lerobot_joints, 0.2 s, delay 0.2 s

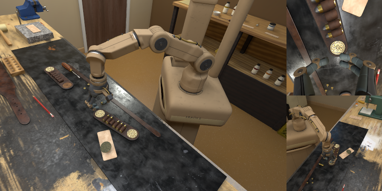R joints 71 58 54 -20 80 -47, 208 -394 43, 5 0 -100, 67 -74 3, 21, tips 0 -18 108, 10 17 109, -10 17 109. Torso joints 506. Camera 714 -256 583, -74 5 -67, -3 99 11
{"j1.pos": 70.7, "j2.pos": 58.3, "j3.pos": 53.7, "j4.pos": -19.9, "j5.pos": 79.5, "j6.pos": -46.7, "grip.pos": 20, "thumb_x.pos": 0.0, "thumb_y.pos": -18.5, "thumb_z.pos": 108.2, "index_x.pos": 9.7, "index_y.pos": 17.3, "index_z.pos": 109.0, "middle_x.pos": -9.7, "middle_y.pos": 17.3, "middle_z.pos": 109.1, "t1.pos": 506.3}

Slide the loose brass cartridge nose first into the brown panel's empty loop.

{"j1.pos": 73.4, "j2.pos": 54.4, "j3.pos": 60.3, "j4.pos": -15.5, "j5.pos": 74.7, "j6.pos": -31.7, "grip.pos": 23, "thumb_x.pos": 0.0, "thumb_y.pos": -19.8, "thumb_z.pos": 108.4, "index_x.pos": 9.7, "index_y.pos": 18.8, "index_z.pos": 109.3, "middle_x.pos": -9.7, "middle_y.pos": 18.7, "middle_z.pos": 109.4, "t1.pos": 506.4}
